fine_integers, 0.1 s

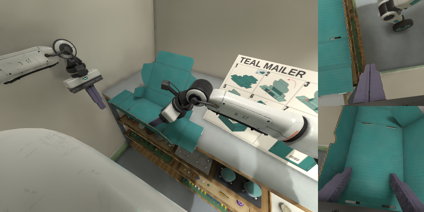R 417 194 819, 6 55 -83, 99 -11 0, 90. L 328 464 843, -2 -24 -97, -99 11 -1, 0. Base. Head 28 46. Camera 139 38 1223, 61 33 -72, 48 -88 0
41733,19382,81926,-19987,-17898,-6091,9005,32821,46391,84270,19685,-22057,2444,0,0,0,0,4972,8003

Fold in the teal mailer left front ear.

41708,19273,80748,-20118,-17961,-5923,9027,31033,44010,84224,19121,-21407,3255,500,4,-3,0,4971,8003
